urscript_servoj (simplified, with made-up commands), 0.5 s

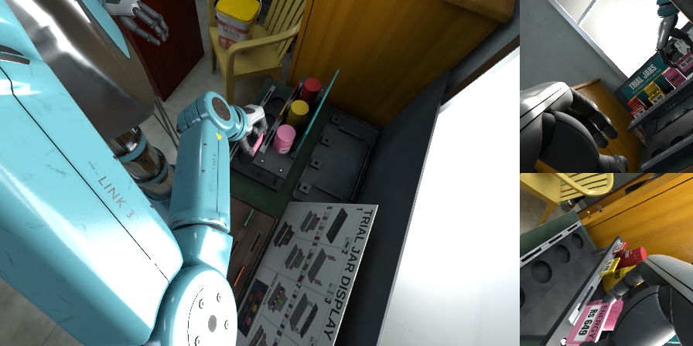R joints -12 58 -41 131 -9 -59 39, 281 -276 1065, 14 -31 -94, 90 43 0, 33, tips 15 14 124, 15 79 125, 6 44 66. L joints -26 50 -33 111 2 19 18, 246 141 1080, 42 -51 -75, -48 57 -67, 22, tips 15 -28 125, 21 -65 125, 4 -65 126. Torso joints 609. Base. Camera 85 -481 1578, 27 24 -93, 79 -61 7
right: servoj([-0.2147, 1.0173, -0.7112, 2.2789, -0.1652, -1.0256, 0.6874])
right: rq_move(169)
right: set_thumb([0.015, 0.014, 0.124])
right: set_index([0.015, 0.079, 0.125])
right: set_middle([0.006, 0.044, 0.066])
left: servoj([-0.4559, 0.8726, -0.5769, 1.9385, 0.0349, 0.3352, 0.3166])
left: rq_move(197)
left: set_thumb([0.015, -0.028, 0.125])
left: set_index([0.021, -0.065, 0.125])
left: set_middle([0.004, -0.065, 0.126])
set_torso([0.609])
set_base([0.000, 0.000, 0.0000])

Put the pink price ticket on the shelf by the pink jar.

right: servoj([-0.0253, 0.8693, -0.7432, 2.1144, -0.0525, -1.0274, 0.5481])
right: rq_move(208)
right: set_thumb([0.015, 0.018, 0.124])
right: set_index([0.015, 0.074, 0.125])
right: set_middle([0.006, 0.044, 0.067])
left: set_thumb([0.015, -0.029, 0.125])
left: set_index([0.021, -0.064, 0.125])
set_base([0.000, 0.000, -0.0003])
